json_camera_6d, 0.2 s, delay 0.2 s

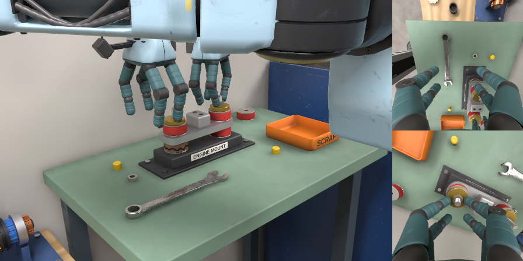R 33 -72 864, 3 94 35, -43 33 -84, 22, tips 19 -19 131, 19 19 131, -19 19 131, -19 -19 131. L -71 -33 668, 3 94 35, -64 -25 73, 66, tips 19 41 131, 19 -41 131, -19 -41 131, -19 41 131. Base. Camera 346, -4 -94 -35
{"right": {"position": [0.033, -0.072, 0.864], "rotation": [0.903, 0.119, -0.413, -0.429, 0.327, -0.842], "gripper": 0.022, "thumb": [0.019, -0.019, 0.131], "index": [0.019, 0.019, 0.131], "middle": [-0.019, 0.019, 0.131], "ring": [-0.019, -0.019, 0.131]}, "left": {"position": [-0.071, -0.033, 0.668], "rotation": [-0.768, 0.249, -0.590, -0.640, -0.251, 0.726], "gripper": 0.066, "thumb": [0.019, 0.041, 0.131], "index": [0.019, -0.041, 0.131], "middle": [-0.019, -0.041, 0.131], "ring": [-0.019, 0.041, 0.131]}, "base": [0.000, 0.000, 0.000]}

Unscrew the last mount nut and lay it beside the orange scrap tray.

{"right": {"position": [0.037, -0.075, 0.869], "rotation": [0.677, 0.233, -0.699, -0.736, 0.260, -0.626], "gripper": 0.022, "thumb": [0.019, -0.019, 0.131], "index": [0.019, 0.019, 0.131], "middle": [-0.019, 0.019, 0.131], "ring": [-0.019, -0.018, 0.131]}, "left": {"position": [-0.071, -0.033, 0.668], "rotation": [-0.768, 0.249, -0.590, -0.640, -0.252, 0.726], "gripper": 0.066, "thumb": [0.019, 0.041, 0.131], "index": [0.019, -0.041, 0.131], "middle": [-0.019, -0.041, 0.131], "ring": [-0.019, 0.040, 0.131]}, "base": [0.000, 0.000, 0.000]}
